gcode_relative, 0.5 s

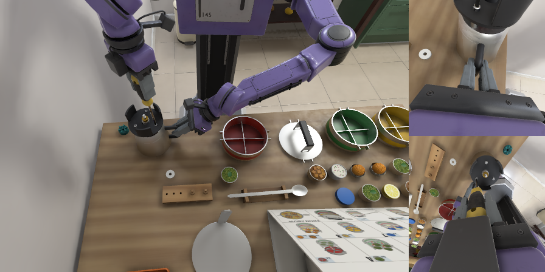R 546 -206 285, 1 1 -100, -66 -75 -1, 33. L 522 -150 62, 10 -76 -64, -99 -13 0, 14. Base. Camera 895 -59 674, -50 0 -87, -2 100 1

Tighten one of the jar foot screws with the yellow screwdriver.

T1 G91 G1 X0.0 Y1.2 Z3.1 A-0.1 B-0.2 C45.4 S23.1
T2 G91 G1 X0.0 Y0.0 Z0.0 A0.0 B0.0 C0.0 S0.0
